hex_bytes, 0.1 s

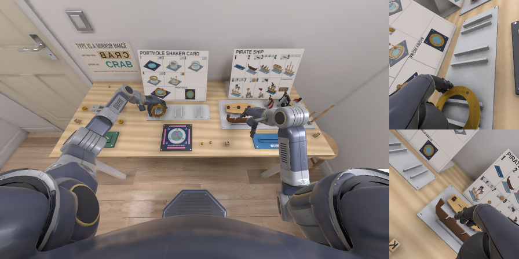R 256 523 350, 0 100 0, -18 0 98, 96, tips 15 -12 123, 21 106 124, 4 106 125, -13 107 122, -28 104 102. L -237 646 539, 1 100 1, -78 1 -62, 95, tips 14 3 124, 21 -108 123, 3 -105 127, -9 -37 59, -21 -38 54. Base. Head 0 58. Camera 666, 0 85 53, 100 0 0

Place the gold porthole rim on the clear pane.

8008008008008008000008008008008008008008008008008008008008008008008017FA7D78008008002AE800800800800800800800800800800800800800800800800800800800800
